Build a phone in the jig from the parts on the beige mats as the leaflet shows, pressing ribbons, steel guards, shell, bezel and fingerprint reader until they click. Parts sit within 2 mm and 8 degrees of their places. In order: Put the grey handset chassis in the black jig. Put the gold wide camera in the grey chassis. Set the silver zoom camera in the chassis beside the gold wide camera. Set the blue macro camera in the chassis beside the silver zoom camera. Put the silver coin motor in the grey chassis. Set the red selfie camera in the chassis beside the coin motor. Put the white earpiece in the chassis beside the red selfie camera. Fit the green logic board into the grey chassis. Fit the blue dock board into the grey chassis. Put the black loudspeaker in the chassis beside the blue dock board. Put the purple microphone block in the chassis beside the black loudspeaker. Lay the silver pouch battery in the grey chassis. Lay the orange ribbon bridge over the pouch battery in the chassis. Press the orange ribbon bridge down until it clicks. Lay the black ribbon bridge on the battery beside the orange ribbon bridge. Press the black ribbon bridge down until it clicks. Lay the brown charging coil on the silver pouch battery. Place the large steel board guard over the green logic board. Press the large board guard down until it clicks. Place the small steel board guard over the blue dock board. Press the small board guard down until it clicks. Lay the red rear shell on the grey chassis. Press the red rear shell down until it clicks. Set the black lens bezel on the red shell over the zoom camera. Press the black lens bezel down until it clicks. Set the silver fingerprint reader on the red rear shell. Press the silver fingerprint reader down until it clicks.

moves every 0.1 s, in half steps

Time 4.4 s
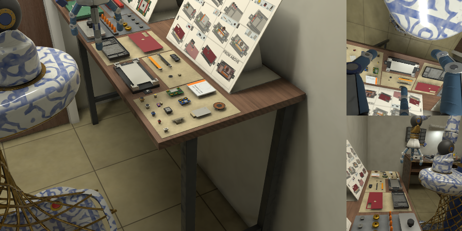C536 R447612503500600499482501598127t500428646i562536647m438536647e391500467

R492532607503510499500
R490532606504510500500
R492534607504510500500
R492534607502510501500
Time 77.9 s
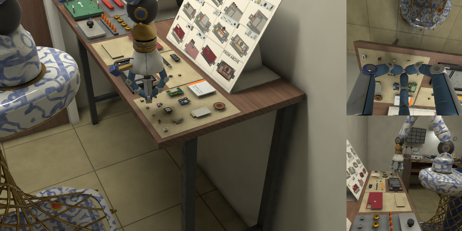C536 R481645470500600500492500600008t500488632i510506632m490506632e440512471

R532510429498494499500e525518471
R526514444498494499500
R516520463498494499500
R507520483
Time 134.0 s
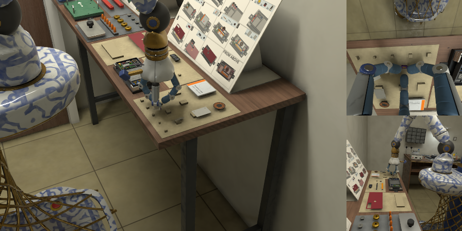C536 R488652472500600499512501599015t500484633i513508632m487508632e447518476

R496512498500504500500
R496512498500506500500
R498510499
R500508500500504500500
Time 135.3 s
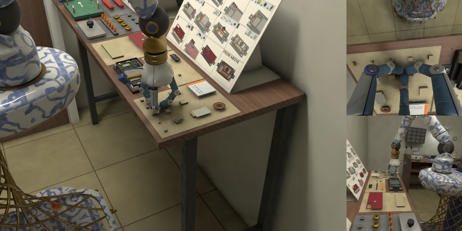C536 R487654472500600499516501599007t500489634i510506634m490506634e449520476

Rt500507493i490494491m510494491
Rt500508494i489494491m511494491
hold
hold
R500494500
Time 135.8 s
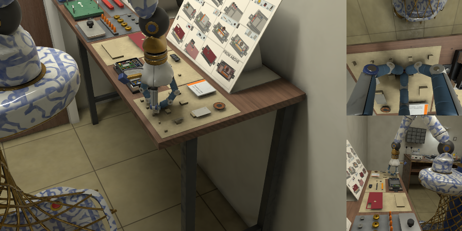C536 R487654472500600499516501599007t500489633i510506633m490506633e449520476

R499486502500498500500e490492509
R498476506500496500500
R497470516500496500500
R494472530500496500500
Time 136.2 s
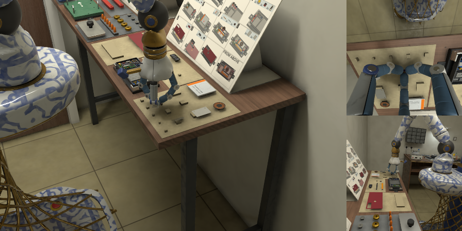C536 R487650473500600499514501599007t500489633i510506633m490506633e446517478

R491476548500496500500
R488482564500496500500
R486490574500496500500
R484496578500494500500
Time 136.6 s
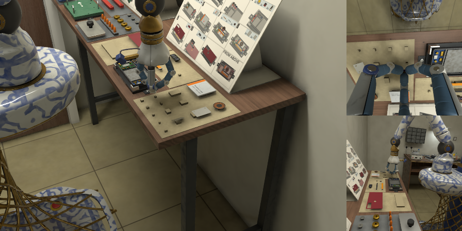C536 R484646486501600499511501599007t500489633i510506633m490506633e441514484

R485500576
R487502566500496500500
R490504554500496500500
R493506536502496501500
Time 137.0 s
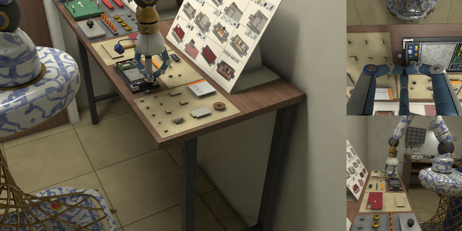C536 R482647500501600498508502600007t500489633i510506633m490506633e439515492

R494506524
R498504510
hold
R500500500
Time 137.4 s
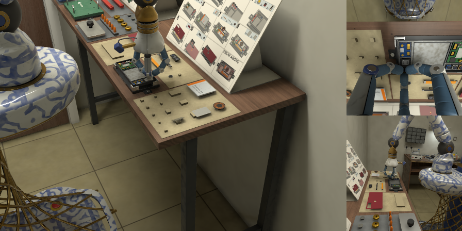C536 R481648503500600499507501600007t500489633i510506633m490506633e440515493

hold
hold
R501504498
R501508498
R500508500
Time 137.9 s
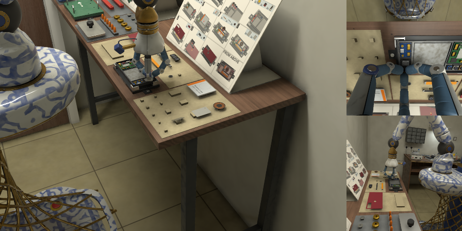C536 R481648503500600499507501600007t500489633i510506633m490506633e440516493

R500506500
hold
hold
hold
R500498500
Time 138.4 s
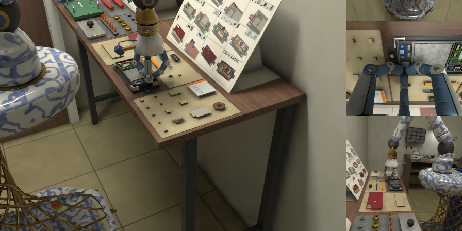C536 R481649503500600499507501600007t500489633i510506633m490506633e441516493

R500496500500498500500
R500498500
R500502500
hold
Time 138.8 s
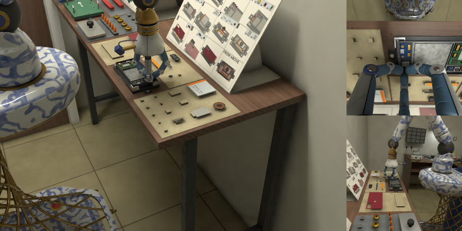C536 R481649503500600499506501600007t500489633i510506633m490506633e441516493

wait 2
Rt500504498i494497496m506497496
Rt500501500i499500500m501500500
Rt500499500i501501500m499501500
Rt500498500i502501500m498501500
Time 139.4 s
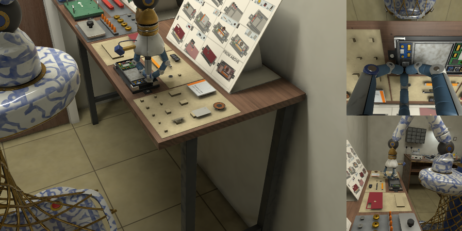C536 R481649503500600499506501600007t500489633i510506633m490506633e441516493

hold
hold
R500498500t500495500i504502500m496502500
R500494500t500491499i507504499m493504499
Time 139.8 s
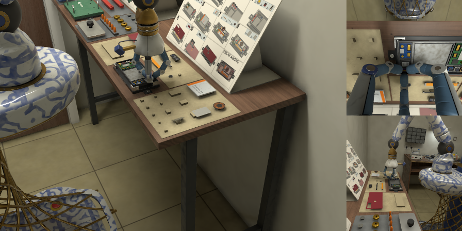C536 R481649503500600499506501600012t500486633i512507633m488507633e441516493

R500492500
hold
Rt500499500
hold
hold
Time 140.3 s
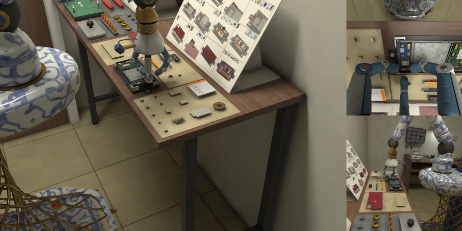C536 R481648503500600499506501600027t500479633i518511632m481511632e440516493

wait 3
R500496500500504500500
R503490499500508500500
R512486497500512500500
R522486494500514500500t500497500i502501500m498501500
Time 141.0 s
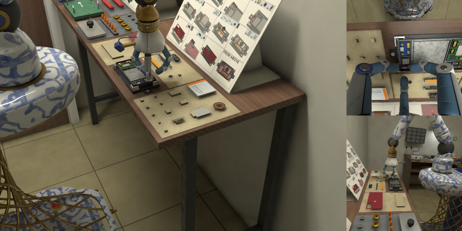C536 R482647502500600499511501599027t500479633i518511632m481511632e440515493

R532488492500516500500t500492500i507504500m493504500
R539492490500516500500t500488503i512507504m488507504
R546494489500516500500t500487508i515509511m485509511
R549496488500516500500t500482513i516509513m484509513
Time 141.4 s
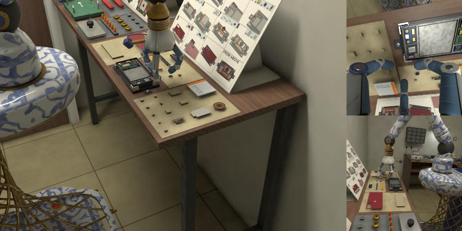C536 R490645501500600499523501597052t500467636i530517637m470517637e442517492

R551498487500516500500t500483510i514508509m486508509
R551498487501516498500
R551498487499514497500
R549500486498516499500
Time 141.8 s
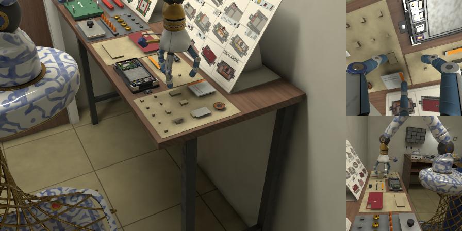C536 R501644498500600499534501594083t500450647i543525646m457525646e447521492

R550502489500516500500e525524508
R550500489501516498500
R549500488501514498500
R544502488501514498500
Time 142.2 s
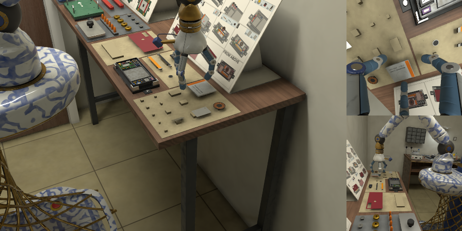C536 R511644495500600499544501590084t500450646i543525646m457525646e452526493

R539504490501516498500
R529506493500516500500
R519506495500514500500
R510506496500510500500
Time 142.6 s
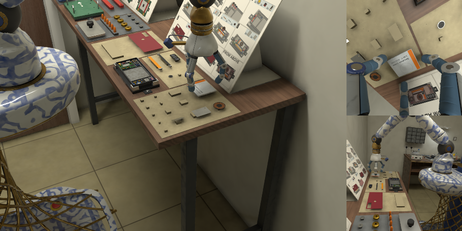C536 R518646494500600499554501584084t500450646i543525646m457525646e456530493

R503504499
R500502500
hold
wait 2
R500508500
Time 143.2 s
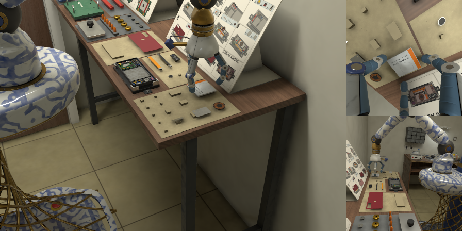C536 R518646494500600499555501583084t500450646i543525646m457525646e457530493

R500516500
R500520500
R499518502
R499514502
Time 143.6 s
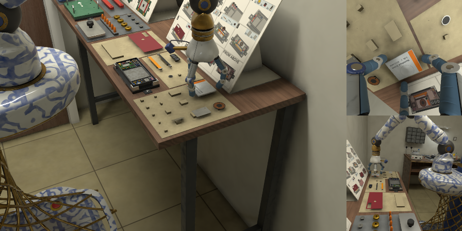C536 R518650494500600499555501583084t500450646i543525646m457525646e458532494

R499510502
R500506500
hold
hold
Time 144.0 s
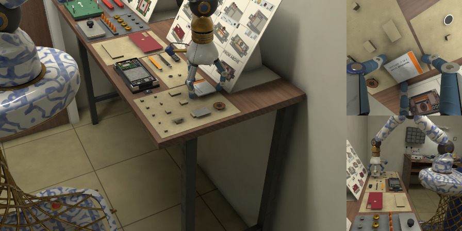C536 R518651494500600499555501583084t500450646i543525646m457525646e459533494

hold
Rt500505500i496497500m504497500
hold
Rt500505500i496497500m505498500
Rt500505498i496498498m504498498
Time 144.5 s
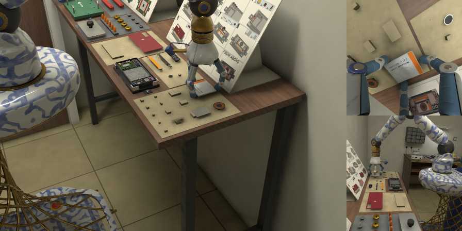C536 R518651494500600499555501583075t500454646i540522646m460523646e459533494

Rt500502499i499500500m501500500
Rt500505499i494497499m506496499
Rt500507500i491495499m510494499
hold
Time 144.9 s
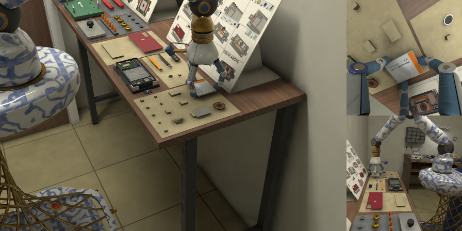C536 R518651494500600499555501583068t500458646i535520645m463522646e459533494

Rt500507499m509494498
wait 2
R500490500
R498480499
R490470502
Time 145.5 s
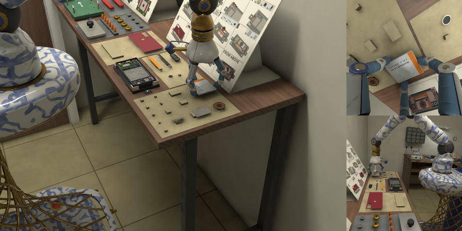C536 R518650494500600499555501583067t500458646i535520645m464522646e458532493

R479466509
R461466516
R443472522m508493498
R425482529
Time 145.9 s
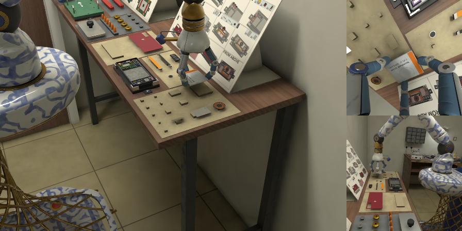C536 R511643497501600499555500583067t500458646i535520645m464522646e451525494

R410490534
R399494538
R397496539
R399500538
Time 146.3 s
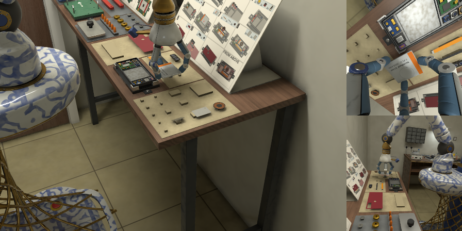C536 R490642504501600499555500583067t500458646i535520645m463521646e439516497

R406502537
R420502531
R435502525
R454506516
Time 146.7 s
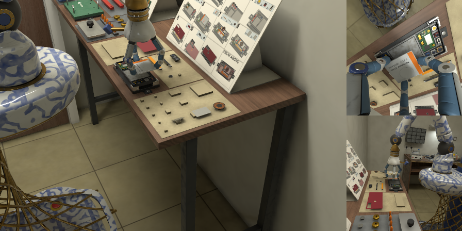C536 R473642511501600499556500583067t500458646i535520645m463521646e430512499

R474506511
R487504505i493497498m507492498
hold
R500500500
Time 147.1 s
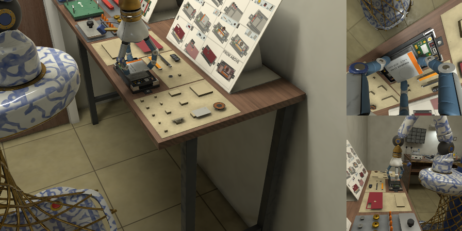C536 R469643512500600499556501583067t500458646i534520645m463521646e429511499

hold
hold
hold
R500506500i495497499m509494498
R499512502
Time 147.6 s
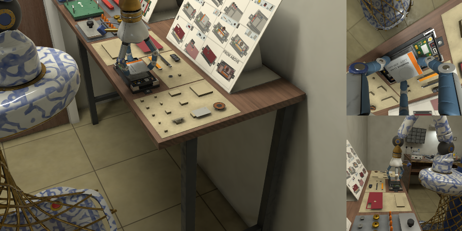C536 R469644512500600499555501583067t500457646i534520645m462520646e429511500

R499512502
R499508502500498500500
R500504500
hold
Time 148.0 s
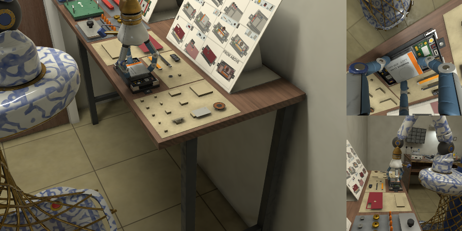C536 R469646513500600499555501584067t500457646i534520645m462521646e430513500

hold
Rt500506499i497497500m507495499
R500500500t500502500i499499500m502498500
Rt500499501i500500501m499500501
Rt500499501i500501501m499500501
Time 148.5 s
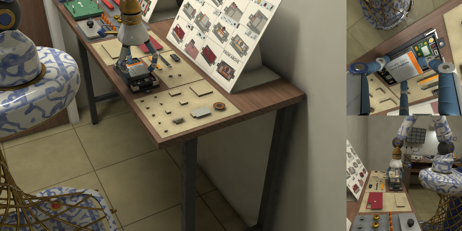C536 R469646513500600499555501584070t500456647i535520646m462521646e431513500

Rt500498500i501501501m498501500
Rt500498500i502501500m498501500
Rt500498500i502501500m497501500
Ri502501500m498501500
Ri503502500
Rm500501500
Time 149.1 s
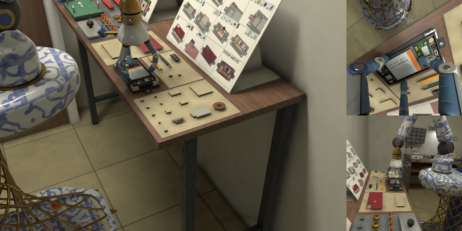C536 R469646513500600499555501584076t500453647i538523646m459523646e431513500

Ri503501500
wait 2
R504494500501500498500
R511490500503500497500
R522490499505500498500
